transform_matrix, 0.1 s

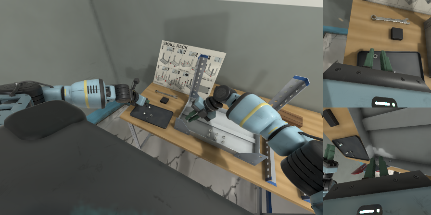R 525 85 69, -24 51 -83, -2 -85 -52, 12. L 541 367 52, 65 -9 -76, -12 -99 2, 19. Base. Head 28 49. Camera 133 37 575, 58 31 -75, 47 -88 0
right matrix: 0.972 -0.016 -0.235 0.525 0.110 -0.853 0.510 0.085 -0.209 -0.521 -0.827 0.069; gripper: 0.012
left matrix: 0.751 -0.121 0.649 0.541 -0.080 -0.992 -0.092 0.367 0.655 0.017 -0.755 0.052; gripper: 0.019
base: 0.000 0.000 0.000
head: 0.494 0.850

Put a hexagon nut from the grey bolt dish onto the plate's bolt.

right matrix: 0.971 -0.016 -0.238 0.526 0.112 -0.853 0.511 0.084 -0.211 -0.522 -0.826 0.068; gripper: 0.000
left matrix: 0.746 -0.125 0.654 0.541 -0.083 -0.992 -0.094 0.367 0.661 0.016 -0.750 0.048
